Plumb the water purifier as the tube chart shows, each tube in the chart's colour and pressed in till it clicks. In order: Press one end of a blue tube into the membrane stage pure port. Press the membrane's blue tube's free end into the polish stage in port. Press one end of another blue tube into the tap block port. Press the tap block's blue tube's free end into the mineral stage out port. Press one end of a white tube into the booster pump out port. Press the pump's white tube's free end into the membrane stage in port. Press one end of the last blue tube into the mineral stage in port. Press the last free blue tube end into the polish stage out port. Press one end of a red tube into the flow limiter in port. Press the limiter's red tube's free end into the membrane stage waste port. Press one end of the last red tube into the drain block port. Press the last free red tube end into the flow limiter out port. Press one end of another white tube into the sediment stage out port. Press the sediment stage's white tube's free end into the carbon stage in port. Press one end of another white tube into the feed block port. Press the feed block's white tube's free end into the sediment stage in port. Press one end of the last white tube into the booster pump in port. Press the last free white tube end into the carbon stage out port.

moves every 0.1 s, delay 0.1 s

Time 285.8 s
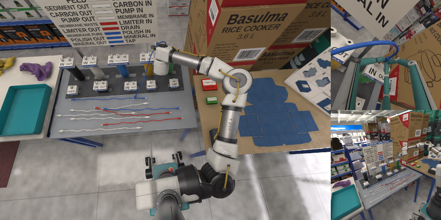C568 R498673429509547588596473504005t500491697i499509695m493506697e565612322

R499508501
R499507502
R499505501
R500504498
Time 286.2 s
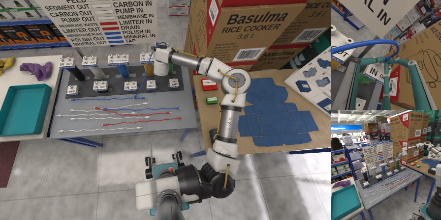C568 R498676430509547588596473504005t500491697i499509695m493506697e565613322

hold
hold
hold
R499499499t500523489i479476483m541488477
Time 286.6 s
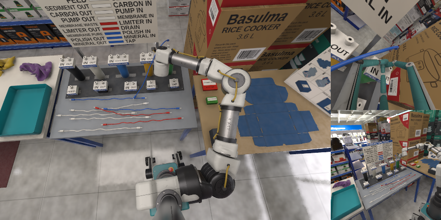C568 R498677429509547588596473504023t500512688i477500684m509483685e565614323

Rt500513495i493482494m522499491
Rt500481512i526501517m488519515
Rt500482512i525500517m489519515
Rt500486510m492517511
